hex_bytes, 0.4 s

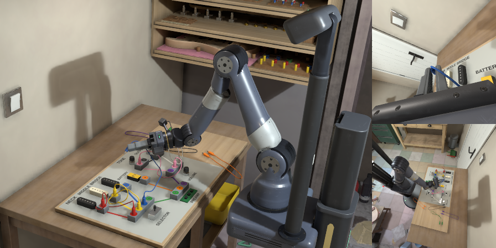R -156 869 1615, -96 19 -18, 1 71 70, 10. Base. Camera 1035, 2 43 90, 100 -5 0

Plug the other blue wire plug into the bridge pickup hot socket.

7CF7D87E69CD58D4CCFF7800800800
